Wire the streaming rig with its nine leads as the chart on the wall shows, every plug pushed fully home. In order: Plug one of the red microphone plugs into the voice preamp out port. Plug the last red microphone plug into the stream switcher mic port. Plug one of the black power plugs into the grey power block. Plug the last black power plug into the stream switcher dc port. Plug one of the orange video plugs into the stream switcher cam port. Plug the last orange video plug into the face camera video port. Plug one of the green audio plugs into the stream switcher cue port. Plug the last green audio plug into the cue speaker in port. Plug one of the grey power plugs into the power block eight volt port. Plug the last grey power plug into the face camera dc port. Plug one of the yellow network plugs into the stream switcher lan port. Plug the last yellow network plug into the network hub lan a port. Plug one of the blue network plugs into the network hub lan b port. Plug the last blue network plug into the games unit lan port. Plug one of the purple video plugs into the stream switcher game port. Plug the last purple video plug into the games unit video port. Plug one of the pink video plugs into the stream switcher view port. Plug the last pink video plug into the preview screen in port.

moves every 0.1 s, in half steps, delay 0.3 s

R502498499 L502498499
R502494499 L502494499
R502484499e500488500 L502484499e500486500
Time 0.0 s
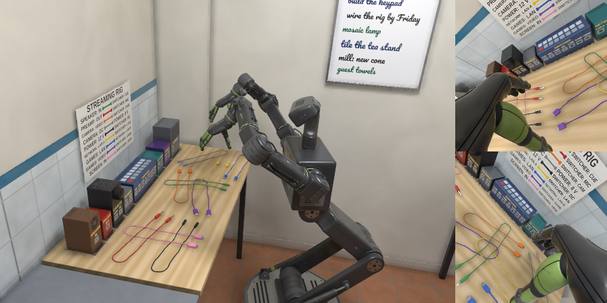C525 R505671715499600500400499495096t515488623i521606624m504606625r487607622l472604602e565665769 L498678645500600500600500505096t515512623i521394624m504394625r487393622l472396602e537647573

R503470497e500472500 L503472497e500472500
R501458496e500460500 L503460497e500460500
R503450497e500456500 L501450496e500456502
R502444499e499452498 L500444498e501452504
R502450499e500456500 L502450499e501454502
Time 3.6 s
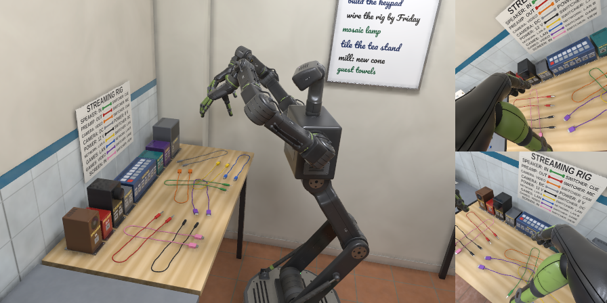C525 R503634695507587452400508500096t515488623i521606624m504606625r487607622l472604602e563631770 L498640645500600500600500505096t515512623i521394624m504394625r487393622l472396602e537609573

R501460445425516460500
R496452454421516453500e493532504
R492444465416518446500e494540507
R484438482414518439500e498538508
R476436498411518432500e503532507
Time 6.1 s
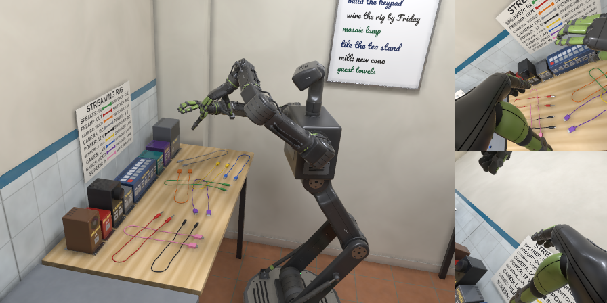C525 R465663681433558454454418464096t515488623i521606624m504606625r487607622l472604602e554678767 L498639645500600500600500505096t515512623i521394624m504394625r487393622l472396602e537609573

R554604478452504407500e523546489
R555582486467506422500e520532492
R541550508499510452500e510510500
R527524527524512477500e501492504
R516512537532514487500e498484508
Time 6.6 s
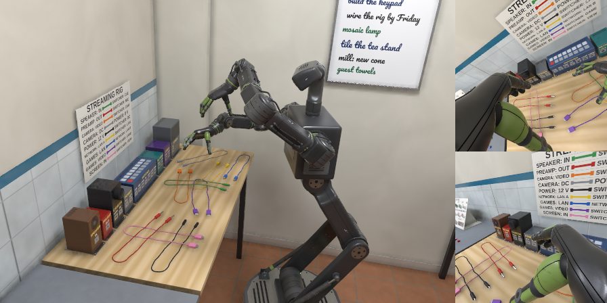C525 R477696675490562422402479495096t515488623i521606624m504606625r487607622l472604602e559692764 L498639645500600500600500505096t515512623i521394624m504394625r487393622l472396602e537609573

R511508540531516491500e498484508
R509506539527516492500e499488506
R507502539524516493500e497490503
R508498535520516494500e499492504
R507496532517516498500e499492504
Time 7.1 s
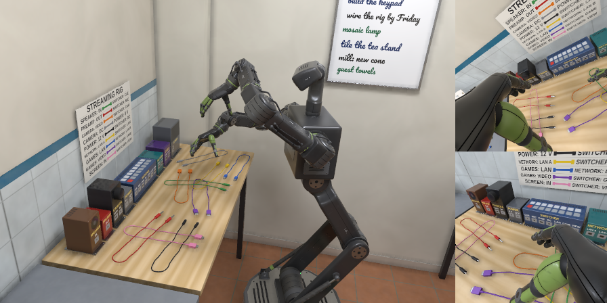C525 R483703684494576436400499508096t515488623i521606624m504606625r487607622l472604602e561691765 L498639645500600500600500505096t515512623i521394624m504394625r487393622l472396602e537609573

R506496526515514499500e500494502
R505496522513512499500e500496502
R504496517509508498500e500496502
R503496513507506497500
R503496507504504499500
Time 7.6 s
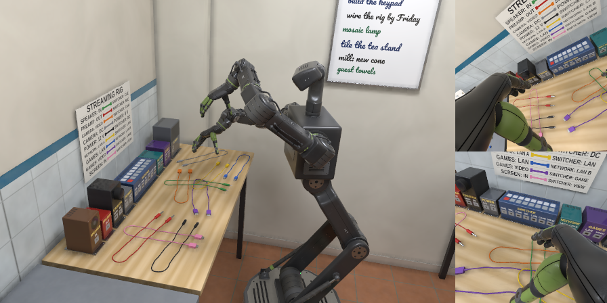C525 R484704693489586450402500522096t515488623i521606624m504606625r487607622l472604602e561689767 L498639645500600500600500505096t515512623i521394624m504394625r487393622l472396602e537609573

hold
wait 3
R505496497
R505496495
hold
hold
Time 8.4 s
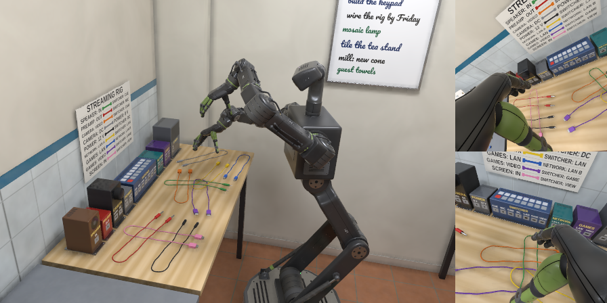C525 R484703696488588454403500526096t515488623i521606624m504606625r487607622l472604602e561688767 L498639645500600500600500505096t515512623i521394624m504394625r487393622l472396602e537609573

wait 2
Li498500500m500512501r500507501l500501501
Li496500500m500543488r500533498l502518507
Li495500500m501558464r502561474l505549500
Lm502543455r502554453l507562474
Li498500500m502519466r504530452l505543454
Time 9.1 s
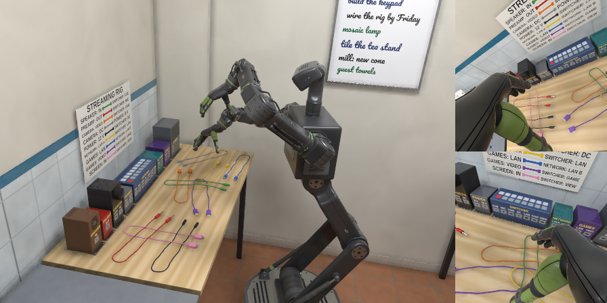C525 R485703696488588454403500526096t515488623i521606624m504606625r487607622l472604602e561688767 L498639645500600500600500505096t515512623i521394624m504396626r488395622l472396602e537609573

Lr502505472
Lm500502493r500501489l501500480
Lm500501495r500500495
R502504499 Ll501500496
R502518499
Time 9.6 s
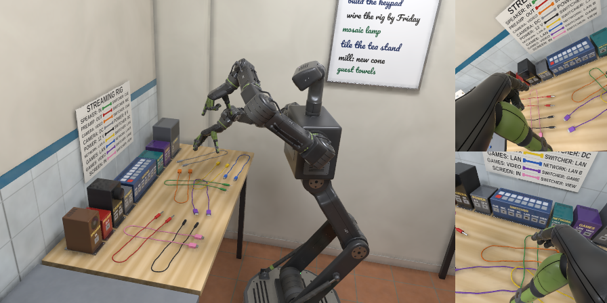C525 R485703696488588454403500526096t515488623i521606624m504606625r487607622l472604602e561688767 L498639645500600500600500505072t515512623i516395624m506456579r490460571l478462567e537609573

R502530499 Ll500500499
R502532499
R502524499
R502510499
hold
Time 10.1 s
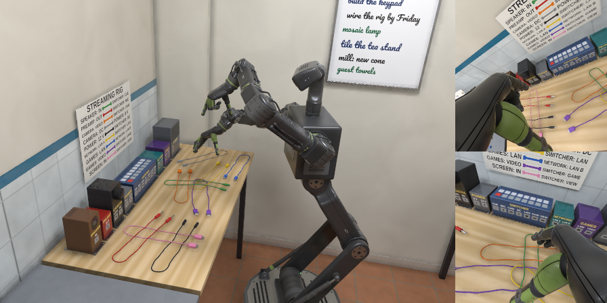C525 R485707696488588454403500526096t515488623i521606624m504606625r487607622l472604602e562689767 L498639645500600500600500505072t515512623i515394624m506457574r490460566l479461560e537609573

hold
hold
L498508481502500500500t500496501i500504501
L491518461504500501500t500488501i500511501
R501498496 L482530436506498501500t500488501i500513501
L476540418508498500500t500488499i500513495
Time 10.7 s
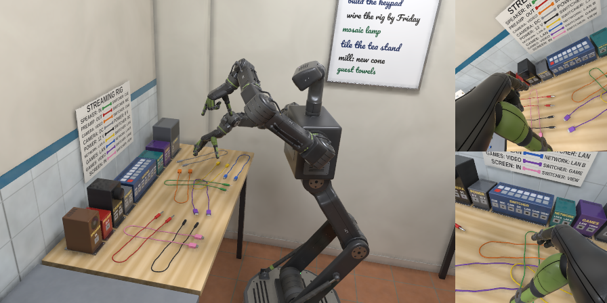C525 R485711696488588454403500526096t515488623i521606624m504606625r487607622l472604602e564690767 L498639645500600500600500505072t515512623i515394624m506457574r490460566l479461560e537609573

L472546409510498500500t500490493i500513487
L472548407508498500500t500488486i500513483e520552414
L472548409508498502500t501489484i501510488e527550420
L472548409508498502500t501488489i501510495e531556421
L472550407510498500500t501488494i501509499e536558426
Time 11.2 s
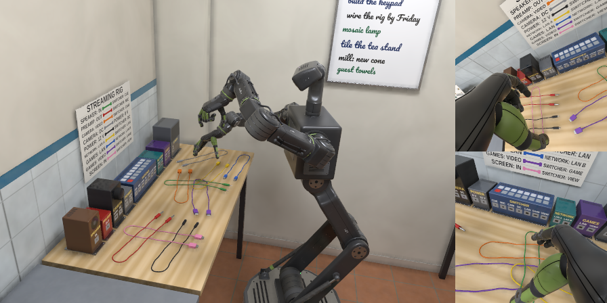C525 R484711696488588454403500526096t515488623i521606624m504606625r487607622l472604602e563690767 L492649629500600506600500506044t515495623i516415620m506457574r490460566l479461560e538619555

L471550405510498500500t500492497i501505498m500500499r500500499l500500499e540556433
L471548405508498502500t500498499i500503500m500499500r500500499l501500500e543552440
L470548407508498502500m500500501r500501500l500500501e543550448
L472548407510498502500t500500501m500500501r500500501l500500501e543550455
L474550408510498502500t500497500i500504499r500499500e546544459
